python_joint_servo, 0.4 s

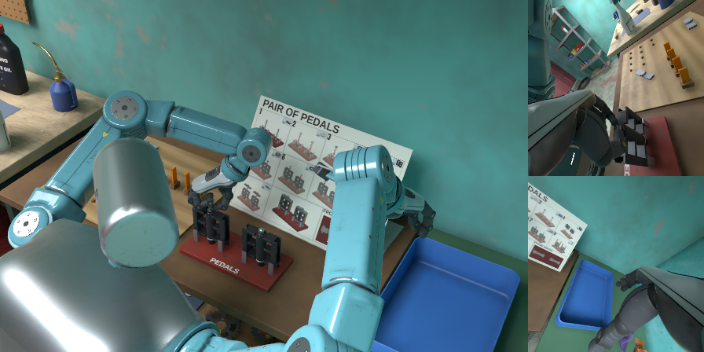R joints 26 135 25 106 120 -79 44, 422 -340 361, 0 0 -100, 97 -26 0, 96, tips 15 -12 123, 21 106 124, 4 106 125. L joints 130 15 -112 86 126 -114 -165, 470 148 117, 0 0 -100, 65 -76 0, 2, tips 17 -34 106, 18 -58 108, 7 -44 63. Torso joints 188. Base. Camera -293 -671 1067, 61 52 -60, 66 -75 1
right.servo_j([0.458, 2.351, 0.440, 1.855, 2.098, -1.384, 0.770])
right.gripper.move(0.096)
right.move_thumb(0.015, -0.012, 0.123)
right.move_index(0.021, 0.106, 0.124)
right.move_middle(0.004, 0.106, 0.125)
left.servo_j([2.265, 0.260, -1.957, 1.492, 2.195, -1.996, -2.883])
left.gripper.move(0.002)
left.move_thumb(0.017, -0.034, 0.106)
left.move_index(0.018, -0.058, 0.108)
left.move_middle(0.007, -0.044, 0.063)
torso.move(0.188)
base.move(0.000, 0.000, 0.000)

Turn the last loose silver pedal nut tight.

right.servo_j([0.456, 2.349, 0.436, 1.863, 2.094, -1.378, 0.774])
left.servo_j([2.241, 0.297, -1.997, 1.374, 2.395, -1.930, -2.533])
left.gripper.move(0.008)
left.move_thumb(0.017, -0.028, 0.107)
left.move_index(0.018, -0.063, 0.108)
left.move_middle(0.007, -0.044, 0.064)
torso.move(0.190)
